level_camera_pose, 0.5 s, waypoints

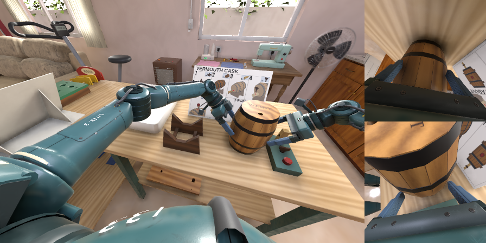R 374 377 362, -63 73 28, 40 0 92, 110. L 234 379 422, 63 73 -27, 39 0 92, 110. Base. Camera 482, 0 65 76, 100 0 0
R593594340437573528540500592110 L558595355563573473539500592110 B500500500

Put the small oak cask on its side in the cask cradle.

R591590341436572527539500592110 L561590354565571473538500592110
